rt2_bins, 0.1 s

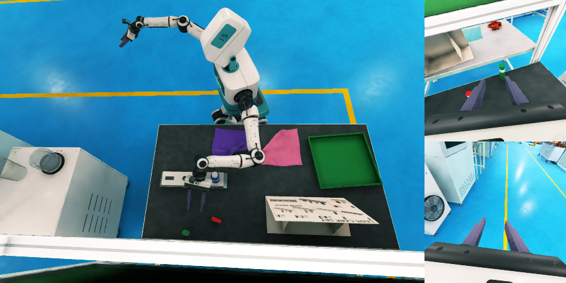R 702 -663 185, 75 -26 -61, -32 -95 0, 55. L 507 678 186, 40 67 -63, 85 -52 0, 56. Base. Camera 383 887 1375, -6 -41 -91, -95 31 -8

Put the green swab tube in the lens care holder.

0 128 128 128 128 128 128 145 143 141 124 128 128 128 143 128 128 128
